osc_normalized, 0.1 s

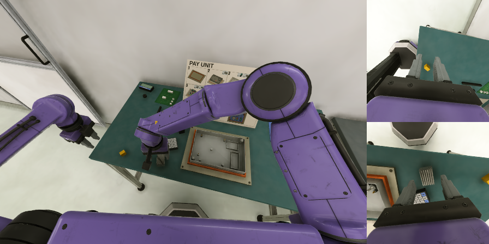R 353 121 59, 0 0 -100, -10 100 0, 64. L 381 400 118, 0 0 -100, 98 -18 0, 31. Base. Camera 124 4 634, 59 3 -81, 5 -100 0

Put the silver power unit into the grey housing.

[-0.003, -0.003, -0.026, 0.000, 0.000, 0.000, -0.36, 0.000, 0.000, 0.000, 0.000, 0.000, 0.000, 0.34, 0.000, 0.000, 0.000]
